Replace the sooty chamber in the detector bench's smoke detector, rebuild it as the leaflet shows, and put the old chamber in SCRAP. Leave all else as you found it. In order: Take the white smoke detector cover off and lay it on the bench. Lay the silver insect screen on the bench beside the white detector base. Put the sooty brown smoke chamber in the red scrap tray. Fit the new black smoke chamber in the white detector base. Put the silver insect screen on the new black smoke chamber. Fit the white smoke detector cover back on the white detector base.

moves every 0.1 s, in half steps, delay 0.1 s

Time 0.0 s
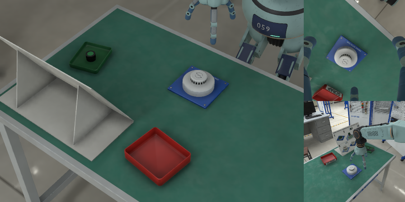C547 R539747568500600500586500449142t500418647i571541647m429541647e592664634

hold
B504500500
B514500500
B528501500
B542501500
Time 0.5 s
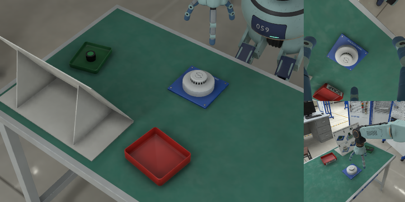C547 R538747566499600499586500449142t500418647i571541647m429541647e590664632

B552501500
B557501501
B560502501
B558502500
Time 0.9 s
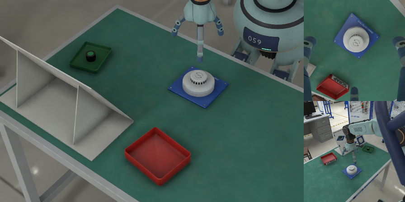C547 R526747545500600500586500449142t500418647i571541647m429541647e580664614

B553501500
B543501500
B531501500
B518500500
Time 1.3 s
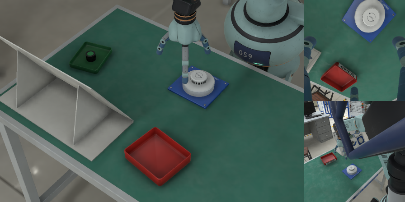C547 R515748525500600500586500449142t500418647i571541647m429541647e569664593

hold
hold
hold
hold
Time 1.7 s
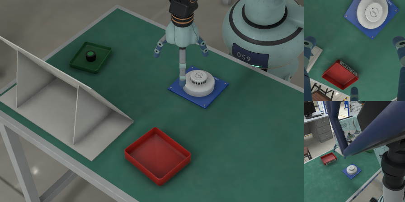C547 R514747524500600500586500449142t500418647i571541647m429541647e566664589

hold
hold
hold
R506504509500532500500t500509500i492495500m508495500
